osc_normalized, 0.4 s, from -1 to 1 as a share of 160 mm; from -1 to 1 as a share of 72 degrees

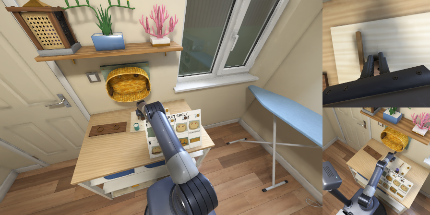R 771 133 27, 37 3 -93, 9 -100 1, 14. Base. Head -14 43. Camera 23 134 810, 71 -18 -68, -25 -97 0

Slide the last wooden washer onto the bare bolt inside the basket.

[-0.160, -0.030, -0.002, -0.006, 0.076, 0.000, 0.74, 0.000, 0.000, 0.000, 0.000, 0.000]
